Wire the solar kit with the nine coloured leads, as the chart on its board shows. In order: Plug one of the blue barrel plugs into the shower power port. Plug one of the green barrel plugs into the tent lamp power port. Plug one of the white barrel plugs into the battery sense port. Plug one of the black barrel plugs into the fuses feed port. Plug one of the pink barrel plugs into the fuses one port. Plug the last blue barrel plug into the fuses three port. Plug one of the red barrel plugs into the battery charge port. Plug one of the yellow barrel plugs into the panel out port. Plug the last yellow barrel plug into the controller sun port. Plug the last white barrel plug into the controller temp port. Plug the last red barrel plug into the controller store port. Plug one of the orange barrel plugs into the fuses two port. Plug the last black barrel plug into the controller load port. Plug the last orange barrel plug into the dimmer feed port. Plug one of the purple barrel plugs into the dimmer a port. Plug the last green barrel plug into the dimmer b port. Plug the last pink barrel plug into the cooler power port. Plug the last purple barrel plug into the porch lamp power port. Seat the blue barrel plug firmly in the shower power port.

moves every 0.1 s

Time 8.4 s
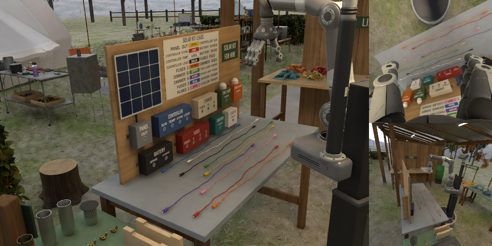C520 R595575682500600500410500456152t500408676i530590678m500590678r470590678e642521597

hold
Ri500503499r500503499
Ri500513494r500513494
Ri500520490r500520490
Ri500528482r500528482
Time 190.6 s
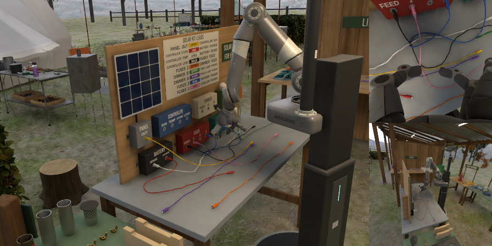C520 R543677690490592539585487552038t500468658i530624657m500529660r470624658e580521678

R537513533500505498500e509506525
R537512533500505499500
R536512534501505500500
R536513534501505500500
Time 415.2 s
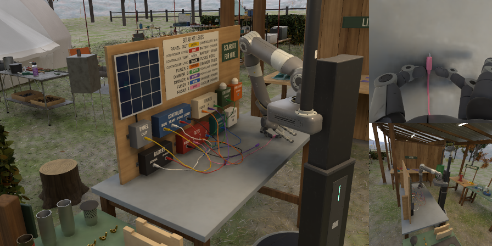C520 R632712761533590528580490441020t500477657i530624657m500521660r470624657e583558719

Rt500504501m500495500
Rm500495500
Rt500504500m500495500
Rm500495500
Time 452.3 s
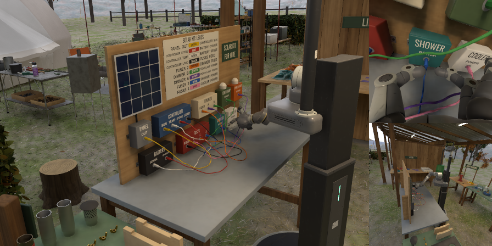C520 R562694779433536565562479576019t500477658i530624657m500520660r470625657e691613722

R487514507
R490510505
R494507504
hold
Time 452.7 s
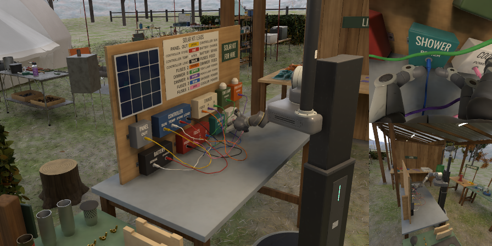C520 R558698781433536565562479576020t500477658i530625657m500521660r470625657e686618724

R500501500
hold
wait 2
R498503503
R497506505
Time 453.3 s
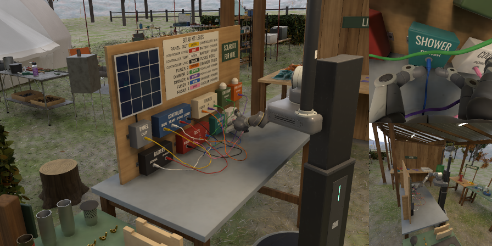C520 R558698781433536565562479576020t500477658i530625657m500521660r470625657e686618724

R496507505
R496505503t500505500m500496500
R498503501m500495500
R499502500t500505500m500495500
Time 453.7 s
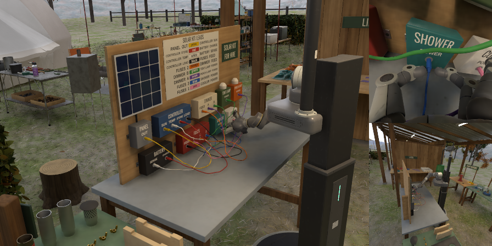C520 R557701783433536565562479576015t500480658i530625657m500518660r470625657e684620725

Rt500504500m500495500
Rt500499500m500495500
Rt500498500m500495500
Rm500495500
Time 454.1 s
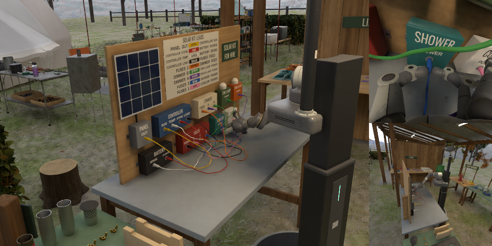C520 R557701783433536565562479576007t500481658i530625657m500512660r470625657e684621725

Rm500495500
Rm500495500
Rt500505498i500498502m500495497r500498502
Ri500496504r500496503
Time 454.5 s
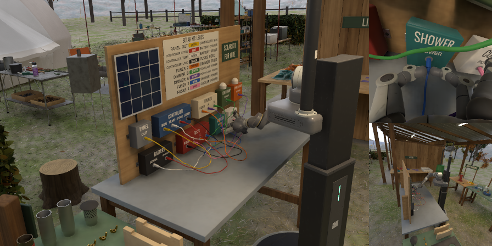C520 R557701783433536565562479576004t500480658i530624657m500508660r470625657e684621725

Rt500506498i500495504m500496497
Ri500495504
Ri500496503r500497502
hold
Rr500497502
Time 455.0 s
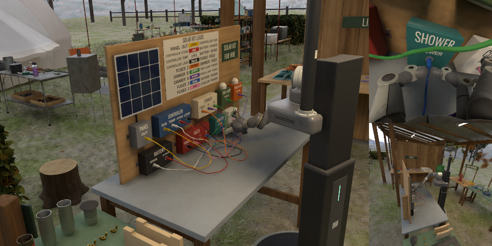C520 R557701782433536565562479576002t500483658i530618662m500508660r470619661e684621725

R499499503i500499501
R499499504r500499501
R497499505m500495498
R495500506
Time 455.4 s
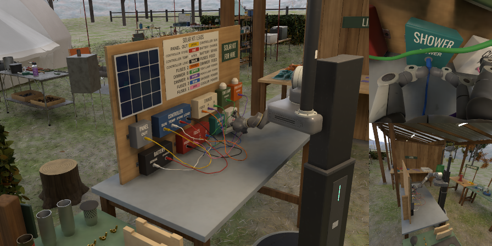C520 R557701783433536565562479576001t500484657i530618663m500509659r470618662e684620725

R494500507t500504499i500498501m500493497r500498502
R493500508
R493500508t500505499i500497502m500492496r500497502
R493500508
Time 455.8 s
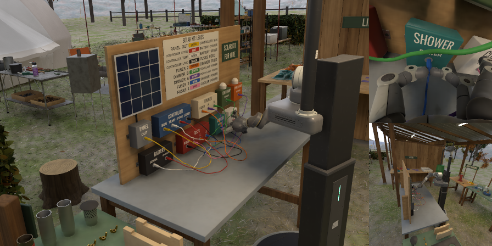C520 R556701783433537565562479576002t500484655i530615664m500509658r470615665e683620725

Rt500506499i500498502m500490496r500497502
hold
Rt500507499i500498502m500489496r500498502
Ri500497502m500488495r500498502
hold
Rt500508498m500486494r500497501
R494500508i500499501r500498501
R496500505t500505499i500503498m500492496r500503498
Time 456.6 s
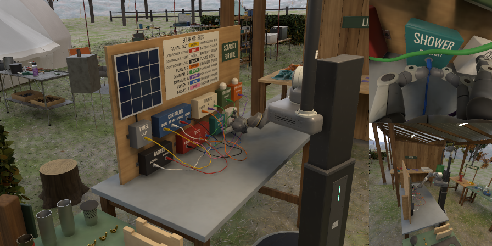C520 R556701783433537564562480576002t500484655i530611668m500509658r470610668e683620725

R498500502t500498501i500509493m500503500r500510493
R498500502t500494502i500513490m500511501r500513490
R499500501t500493503i500511491m500512502r500511491
Rt500492503m500511502
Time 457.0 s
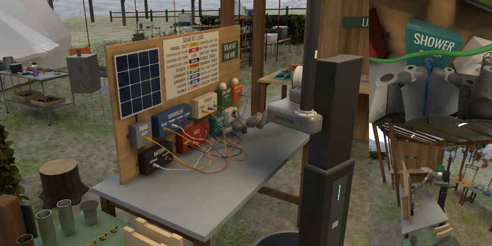C520 R556700783433536565562479576013t500480656i530623658m500517659r470622659e683620725

R500500500t500495502m500504501
R501498499t500499500i500503497
R503495497
R506491496
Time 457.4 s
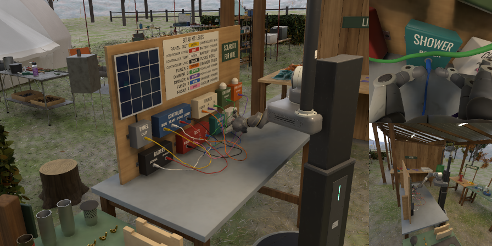C520 R557699783433536565562479576021t500477658i530622660m500521660r470625657e684619725

R509487494
R514482491
R520476488
R526471485
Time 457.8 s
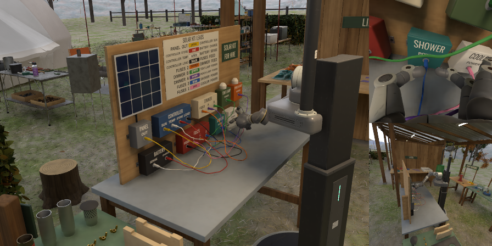C520 R563691779433536565562479575020t500477658i530622659m500521660r470625657e691612723

R530467483
R533465482497501499500
R535463483494502498500
R536463486492503497500
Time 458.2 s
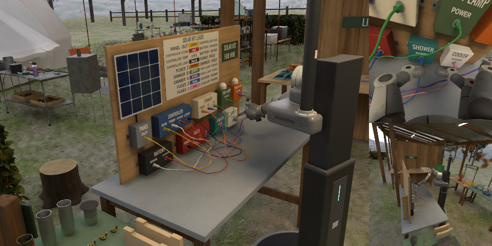C520 R578676771435540565563481575020t500477658i530622659m500521660r470625657e704593714

R536463489491503496500t500496500m500504500
R535464491491503496500t500488501m500512500
R535466492491504497500t500484506m500520510
R533468494491503497500t500481515m500518515
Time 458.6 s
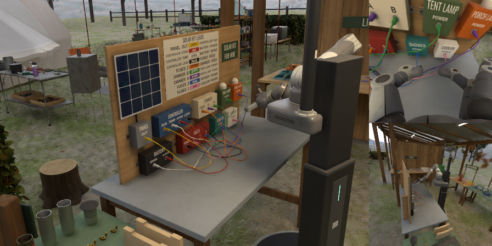C520 R594661767441552562567488574038t500469659i530622659m500530662r470625657e708561702

R529471496492502497500t500485515
R525476497494502497500m500507508
R521480498496502498500
R516485499498501499500
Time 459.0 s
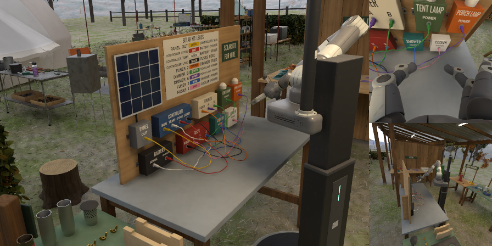C520 R606650765446561558569492572067t500454674i530622659m500545676r470625657e705541687

R511489499498500499500
R506494500
Rt500499500
hold
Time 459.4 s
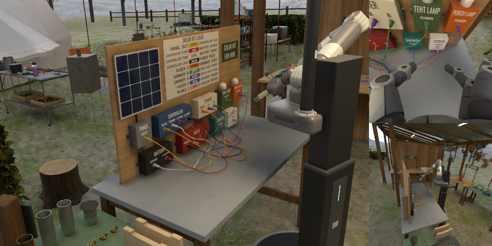C520 R609647765446562557569493572069t500453674i530622659m500545677r470625657e705537683

hold
hold
hold
hold
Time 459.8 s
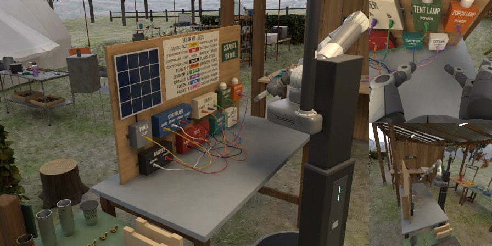C520 R609647765446562557569493572069t500452675i530622659m500545677r470625657e705537683

hold
hold
hold
hold
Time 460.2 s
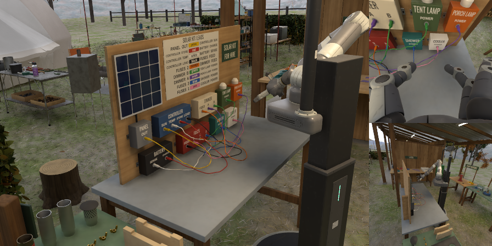C520 R609647765446562557569493572069t500452675i530622659m500545677r470625657e705537683

done
